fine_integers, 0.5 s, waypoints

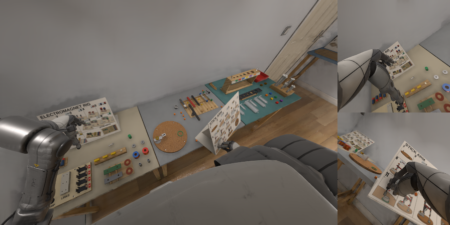R 243 -500 60, 61 23 -76, 71 27 65, 0, tips 20 57 129, 29 58 136, 5 41 127, -11 47 60. L 497 233 393, 0 0 -100, -100 0 0, 104, tips 9 10 133, 25 -112 135, 6 -113 135, -11 -113 131. Base. Head -24 52. Camera 120 -32 850, 56 -25 -79, -41 -91 0
24334,-49985,5961,14972,21605,7952,0,2009,5741,12943,2863,5824,13645,540,4077,12727,-1075,4667,6011,49731,23343,39260,22209,-22207,-25,10370,876,998,13307,2488,-11243,13486,650,-11261,13530,-1132,-11327,13128,0,0,0,-4202,9077

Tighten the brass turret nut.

27203,-48866,5933,15748,20927,7594,0,2157,7686,11750,2020,3685,12659,540,3984,12672,-1075,4690,6081,49775,23326,39238,22209,-22207,-27,10370,876,998,13307,2488,-11243,13486,650,-11262,13530,-1133,-11327,13128,-7,-9,1,-4210,9080
